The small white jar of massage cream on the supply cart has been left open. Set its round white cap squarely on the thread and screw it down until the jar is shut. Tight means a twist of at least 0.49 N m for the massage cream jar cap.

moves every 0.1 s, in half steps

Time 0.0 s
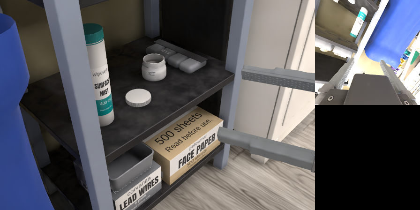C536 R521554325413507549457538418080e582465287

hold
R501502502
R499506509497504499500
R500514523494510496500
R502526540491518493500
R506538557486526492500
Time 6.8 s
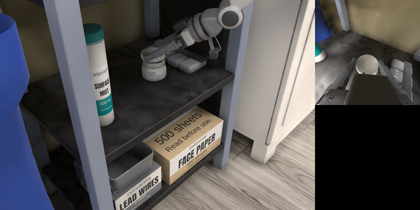C536 R494603453421554528533500594067e575492412

hold
hold
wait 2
R501506502
R501512502
R501520502
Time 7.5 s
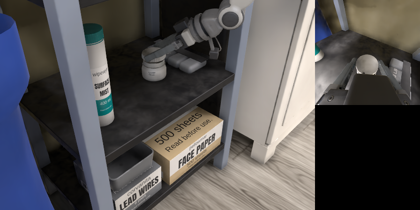C536 R494604454421555528534500594067e576493413

R501522502
R502526499499500498500
R506524498499502496500
R506520498498516494500
R506522498498530494500
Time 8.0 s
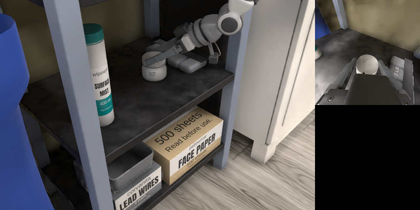C536 R494608454422554530536500593067e574496413

R507524497498540494500
R507524497496542495500
R507524497496542495500
R507524497496542495500
R507524497496542495500
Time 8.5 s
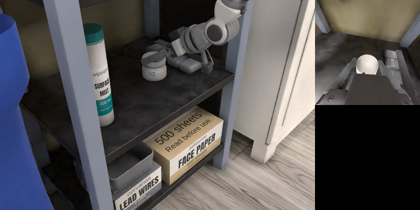C536 R495608455436554554565500576067e561494400

R507524497496544495500
R507524497494542496500
R507524497494542496500
R507524497495542498500
R507522497497544497500
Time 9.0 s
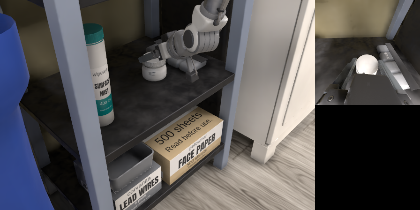C536 R495608455459555573587500549067e550496385

R507522497495542498500
R507522495495542498500
R507522495496542500500
R505522496496542500500
R505520496496542500500
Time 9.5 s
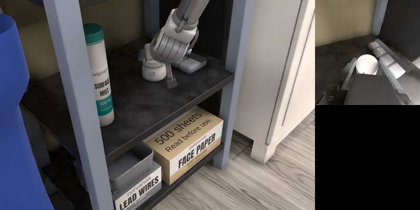C536 R496608455486555583599500516067e544502376

R505516496497540499500
R504508499498528501500
R502500499500512500513
hold
R500498500
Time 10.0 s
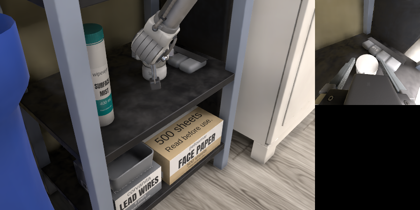C536 R497608455502554584600500497080e544507377

R500498500501500502500
R498498501501498502500
R496500501500484500500
R496500501500470500500
R496502500500462500500
